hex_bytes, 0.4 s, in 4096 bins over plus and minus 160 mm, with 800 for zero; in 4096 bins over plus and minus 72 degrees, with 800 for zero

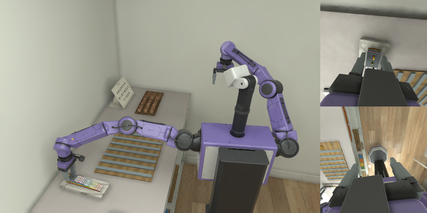R 385 729 1431, 0 100 0, 100 0 -9, 94. L -473 1085 1011, 0 100 0, 32 0 95, 47. Base. Camera 1998, 1 54 84, 100 -1 0

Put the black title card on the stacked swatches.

8008008008008008000007A7AB66DA80480C7F37FE800800800
